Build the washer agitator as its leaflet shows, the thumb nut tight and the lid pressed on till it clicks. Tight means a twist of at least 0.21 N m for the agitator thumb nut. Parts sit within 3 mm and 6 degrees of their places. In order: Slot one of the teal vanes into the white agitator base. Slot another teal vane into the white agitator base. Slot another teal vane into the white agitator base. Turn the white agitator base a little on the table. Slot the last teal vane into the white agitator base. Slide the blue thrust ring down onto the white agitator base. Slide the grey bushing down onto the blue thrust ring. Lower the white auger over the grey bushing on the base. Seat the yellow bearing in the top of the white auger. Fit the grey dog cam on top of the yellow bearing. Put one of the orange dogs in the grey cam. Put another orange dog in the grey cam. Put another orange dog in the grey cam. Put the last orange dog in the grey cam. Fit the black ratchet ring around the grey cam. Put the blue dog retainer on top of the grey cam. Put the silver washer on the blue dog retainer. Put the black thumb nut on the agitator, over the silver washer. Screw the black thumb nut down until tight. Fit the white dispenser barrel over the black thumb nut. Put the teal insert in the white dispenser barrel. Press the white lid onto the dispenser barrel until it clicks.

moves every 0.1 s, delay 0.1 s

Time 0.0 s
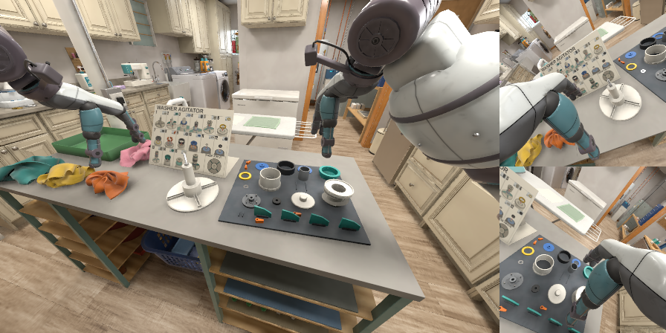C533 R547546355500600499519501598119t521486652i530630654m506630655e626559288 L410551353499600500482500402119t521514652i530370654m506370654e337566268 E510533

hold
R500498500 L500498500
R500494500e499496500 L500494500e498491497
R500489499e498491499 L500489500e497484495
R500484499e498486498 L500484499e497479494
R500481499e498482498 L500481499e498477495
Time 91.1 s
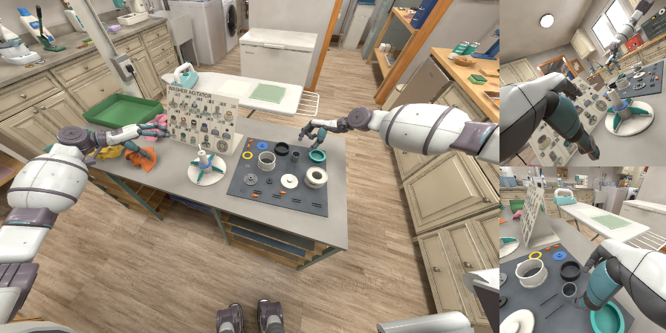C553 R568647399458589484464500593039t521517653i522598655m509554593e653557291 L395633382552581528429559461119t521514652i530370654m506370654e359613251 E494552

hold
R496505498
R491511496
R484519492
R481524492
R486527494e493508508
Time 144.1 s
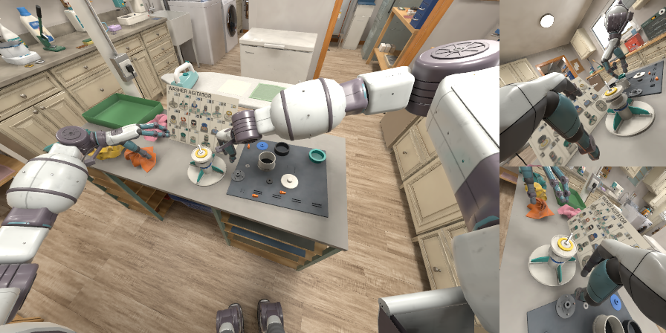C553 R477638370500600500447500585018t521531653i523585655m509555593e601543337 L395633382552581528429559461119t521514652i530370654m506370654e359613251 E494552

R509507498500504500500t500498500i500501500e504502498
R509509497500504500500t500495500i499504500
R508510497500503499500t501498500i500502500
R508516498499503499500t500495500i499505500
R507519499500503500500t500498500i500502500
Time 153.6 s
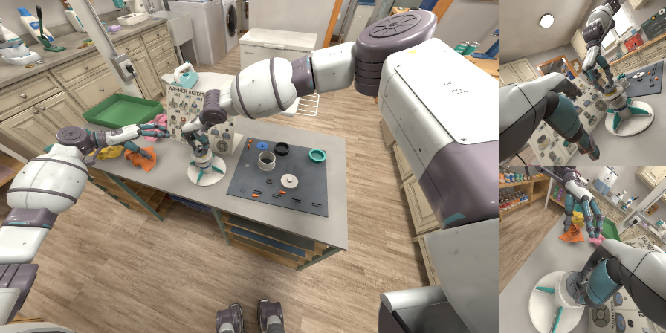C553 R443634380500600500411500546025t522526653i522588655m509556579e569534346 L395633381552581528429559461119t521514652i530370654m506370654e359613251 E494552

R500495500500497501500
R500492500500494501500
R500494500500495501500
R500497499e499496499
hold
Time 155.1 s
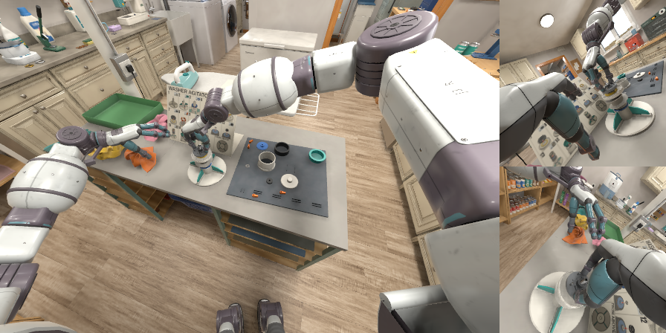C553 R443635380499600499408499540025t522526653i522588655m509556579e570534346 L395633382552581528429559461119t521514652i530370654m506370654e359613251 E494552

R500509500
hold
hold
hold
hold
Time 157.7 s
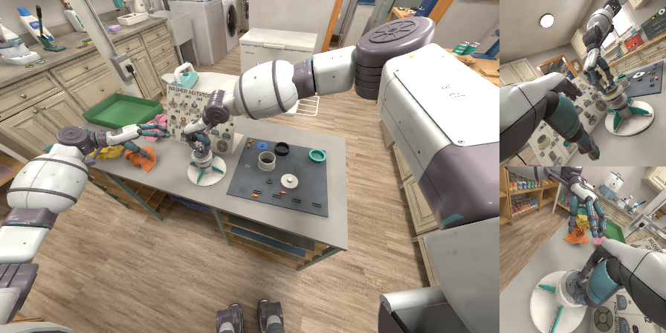C553 R443636381498600497408499539025t522526653i522588655m509556579e571536346 L395632382552581528429559461119t521514652i530370654m506370654e359613251 E494552

hold
hold
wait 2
Rt501518496i503482495m500500501
Rt500505499i501496498m500499506
Rt499491500i499511500m500498510
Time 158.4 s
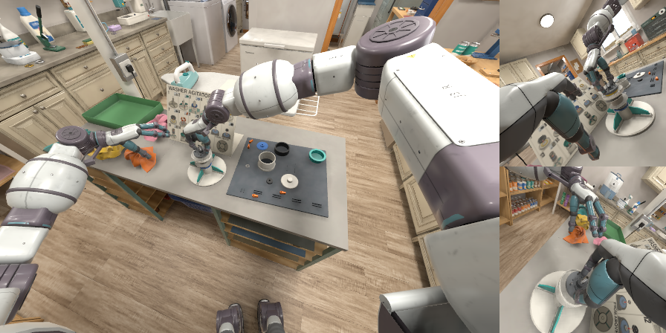C553 R444636381498600497408499539025t522526653i523588655m509556580e571536346 L395632382552581528429559461119t521514652i530370654m506370654e359613251 E494552

Rt499486500i498516500m500500508
Rt499483500i498518500m500501508
R500500500t500488500i500509500m500500505
Rt500496500i500502500
Rt500501500
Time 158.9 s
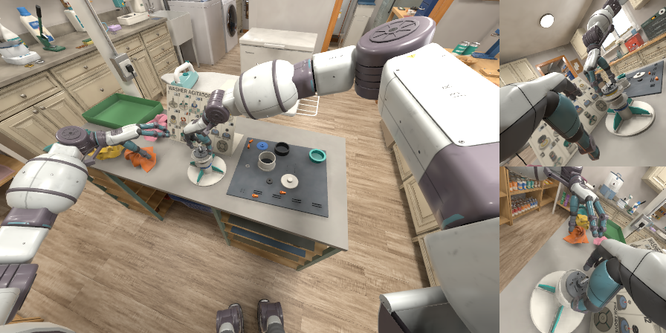C553 R444636380498600497408499539049t521510653i521605655m509554592e571536346 L395632382552581528429559461119t521514652i530370654m506370654e359613251 E494552

Rt500502500
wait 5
R500499500
R500496500
R500489500
R500482500
R503477498500499500500t500501500e506485498
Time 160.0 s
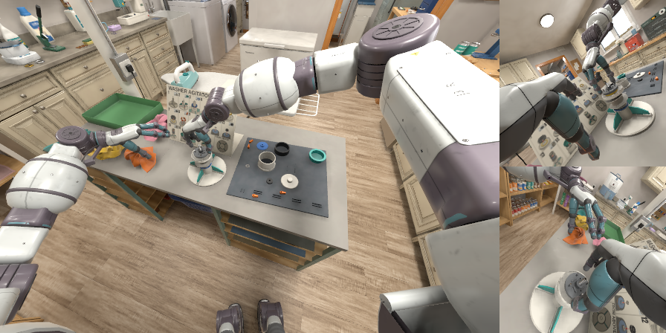C553 R444632380498600497408499539048t521511653i521605655m509554592e572534345 L395632381552581528429559461119t521514652i530370654m506370654e359613250 E494552

R509475496t501505500i501497500m500500499e512482496
R519478491500499500500t500501500i500500499m500500501e522483494
R531486485500498500500t500501500e533488492
R543498481t500506500i500494500m500500499e542494489
R551506478500498500500t500501500i500498500m499500500e548498486
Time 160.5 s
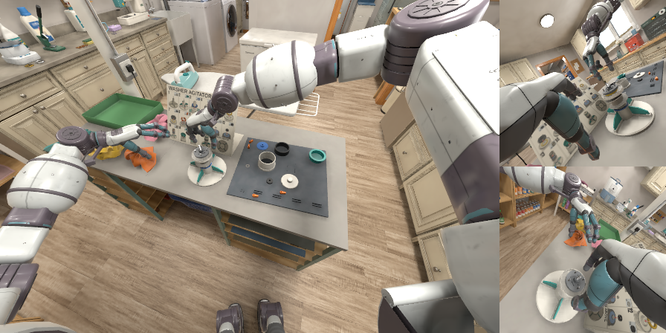C553 R456624375498600498407499537044t521515653i521603654m509554593e585526342 L395633381552581528429559461119t521514652i530370654m506370654e359613251 E494552

R556512477500497499500t500503500i500495500e551501483
R557515477500497499500t500504500i500496500e551504480
R557513479500497499500t500501500i500499500e551503477
R558512481500497499500t500503500i500497500e550503474
R559515481499496499500t500504500i500495500m501500499e549505472
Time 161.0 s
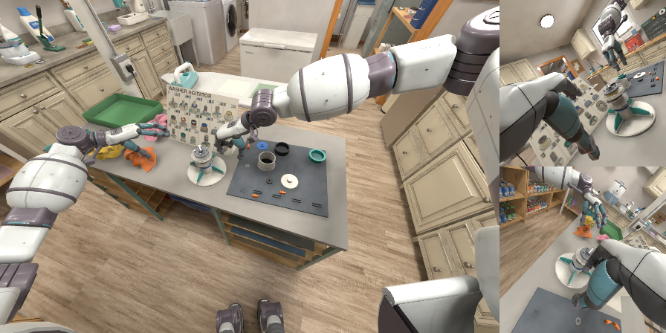C553 R486630363498600499405499532037t522519653i521598654m508554593e612528330 L395633382552581528429559461119t521514652i530370654m506370654e359613251 E494552

R558513482499496499500t500501500i500499500m501500500e546504470
R558514482500497499500t500502500i500497500e546505467
R557516481500497499500e548514462
R557516480500496499500t501507499i501492499m500500498e549522457
R557515478500496499500t500501500i500499500m499500500
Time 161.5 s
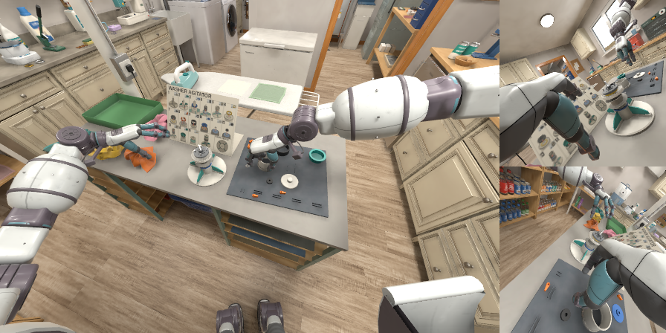C553 R516637354499600500403499526030t521523653i522592654m509554592e638534311 L395632382552581529429559461119t521514652i530370654m506370654e359613251 E494552

R552520479499497499500t500503500i500498500
R543523482500497499500t499503501i500498501
R531526487t500504500m500500501
R518527493t500501500i500499500
R508522498t501508499i501492499m500500498
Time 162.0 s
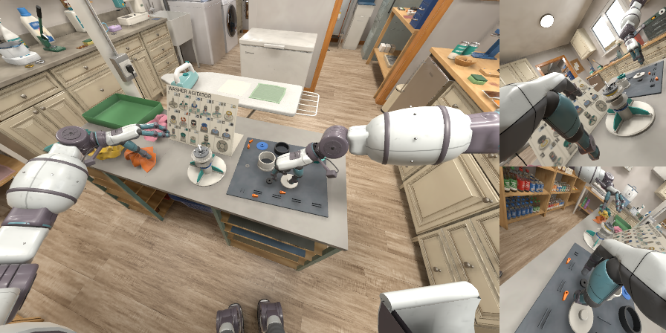C553 R536649345499600501403499522024t521527653i522589655m508554593e651541295 L395632382552581528429559461119t521514652i530370654m506370654e359613251 E494552

R503515500t500502500i500497500m500501500
R501507499t501506499i501493499m500500498
R500502499t499498500i499502500m500500502
hold
Ri499504501
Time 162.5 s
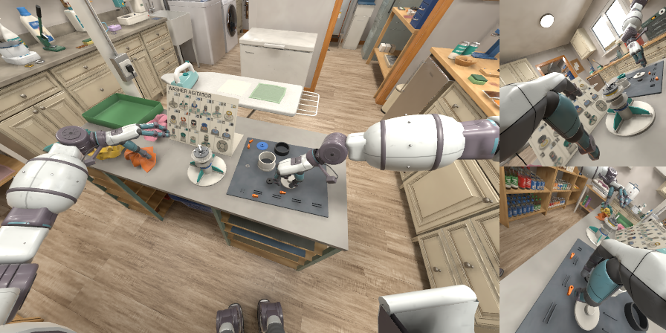C553 R537653345500600500403500522019t522530653i522586654m508554593e651543296 L395632382552581528429559461119t521514652i530370654m506370654e359613251 E494552

hold
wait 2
R500506500500499500500
R501512501
R501521501
R502527501
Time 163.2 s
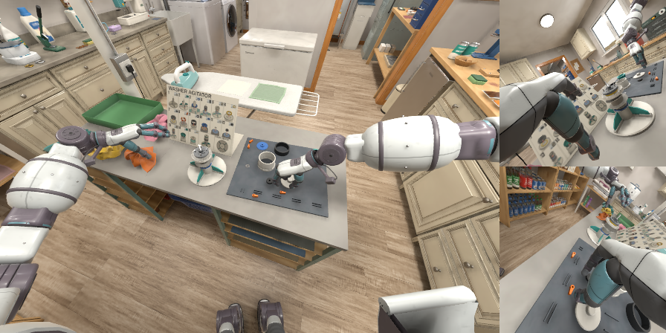C553 R537657345500600500402500521021t521529653i522588655m508554593e650545297 L395633382552581528429559461119t521514652i530370654m506370654e359613251 E494552

R501528500500499500500e495516505
R501523501e497519501
R500516500500500500500
R501511500
R500505500
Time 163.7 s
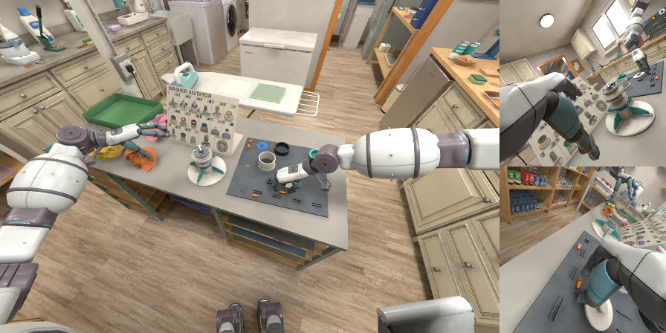C553 R537669345500600500402500521021t521529653i522588655m508554593e648552299 L395633382552581528429559461119t521514652i530370654m506370654e359613251 E494552

R500502500
hold
Rt500502500i500497500
Rt500505500i501493500
hold
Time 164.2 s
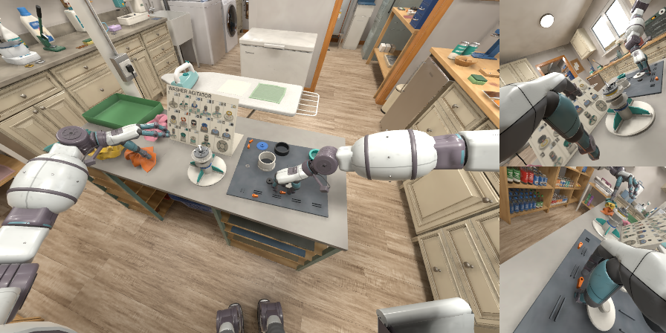C553 R538670345500600500402500521018t521531653i522585655m508554593e648553299 L395633382552581528429559461119t521514652i530370654m506370654e359613251 E494552

Rt500504500i501493500
Rt500504500i501494500
Ri501494500
Rt500501500i500497499
Rt501504499i501494498m500500498
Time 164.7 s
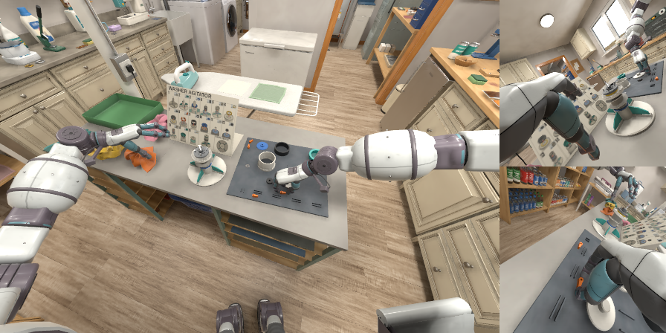C553 R538670345500600500402500521011t521534653i524578656m508554593e648552299 L395633382552581528429559461119t521514652i530370654m506370654e359613251 E494552

Rt501508498i501492497m500499496
Rt501509498i501492498
Rt501510498i501491498m500500496
Rt501508498i501493498m500500496
Rt501505499i501496499m500500496
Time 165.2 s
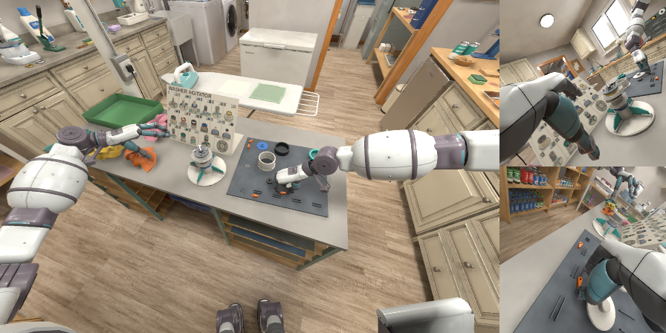C553 R538670345500600500402500521009t521535653i524576655m508554588e648552299 L395633382552581528429559461119t521514652i530370654m506370654e359613251 E494552

Rt501504499i500497499m500500496
hold
Rm500501498
R500497500
R499493500
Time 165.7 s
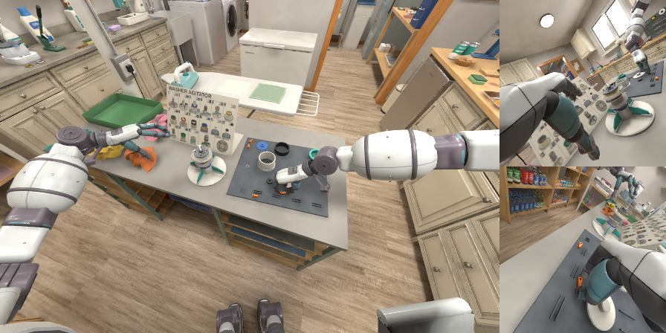C553 R538669345500600500402500521010t521535653i523577655m508554583e648552299 L395633382552581528429559461119t521514652i530370654m506370654e359613251 E494552

R495486501500501500500
R488480503500503500500
R476474506500506500500
R465471508500508500500
R455470511500510500500
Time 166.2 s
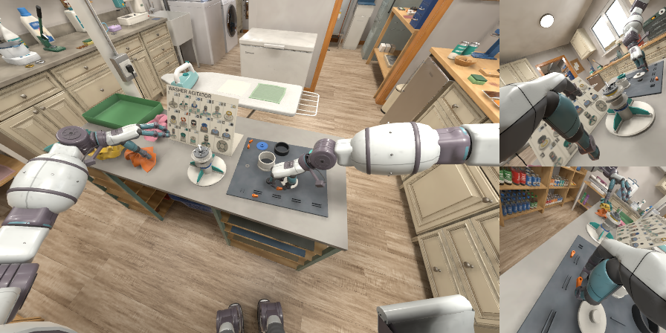C553 R528658347500600500404500528010t521535653i523577655m508555583e646550302 L395633382552581528429559461119t521514652i530370654m506370654e359613251 E494552

R449471513500511500500t501505499i501496499e476503528
R446472514500512500500t501506499i501495499m500500499e471505531
R446472515501513500500t501507499i501494499m500501498e468506531
R446472516501513500500t501508498i501493498m500501497e465507531
R446474517501513500500t501509498i501492498m500501497e461506532
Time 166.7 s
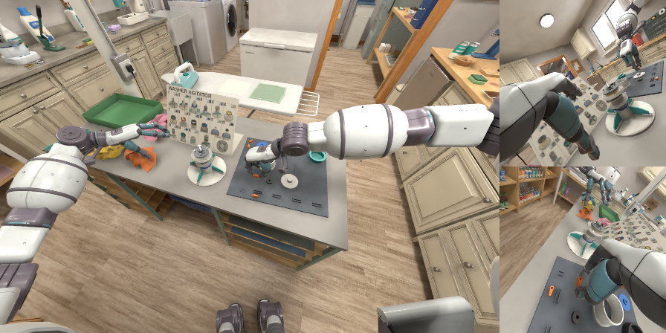C553 R501643355501600499413501549010t522536653i524577655m509555581e630552318 L395632382552581528429559461119t521514652i530370654m506370654e359613251 E494552

R446475519501513501500i501491498e457505532
R445475521501513501500m500500498e454503531
R446477521500513500500e450502530
R446477521501513500500e447500529
R445478521501514500500e444498527
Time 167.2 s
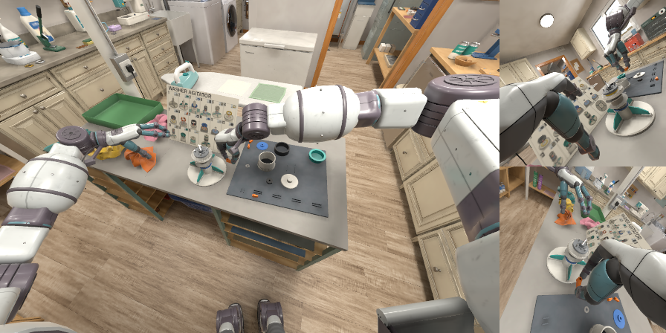C553 R472630365500600499427501568010t522536653i524577655m509556579e605553334 L395632382552581528429559461119t521514652i530370654m506370654e359613251 E494552

R445479520501514500500e442498524
R445479520501515500500e439496521
R446483518501516500500e439498517
R454494515501514500500e446502512
R465505511501510500500e457506507
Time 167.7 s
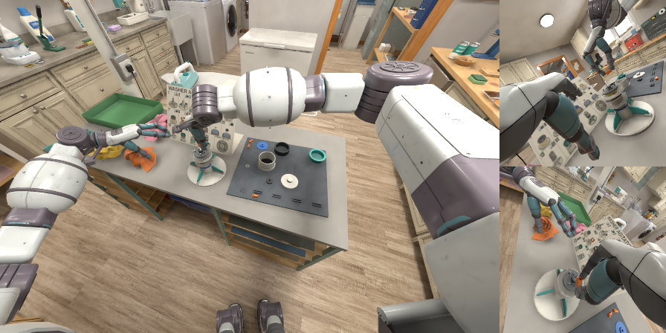C553 R444621375500600499447500585010t522536653i524577655m509556579e574552344 L395633382552581528429559461119t521514652i530370654m506370654e359613251 E494552

R480517507501506500500
R491522503501503500500
R499519501
R501512501t501507498i501493498
Rt501504499i501496499
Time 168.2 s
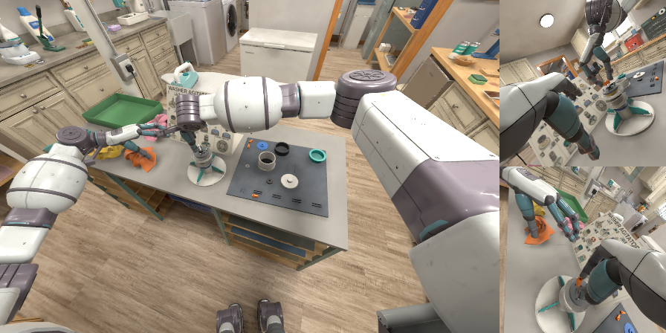C553 R438629377500600500453500588010t522536653i524577655m509556579e566557345 L395632382552581528429559461119t521514652i530370654m506370654e359613251 E494552

R500502500i500497499m500500502
Rm500499503
Rt501504499m500499504
hold
hold
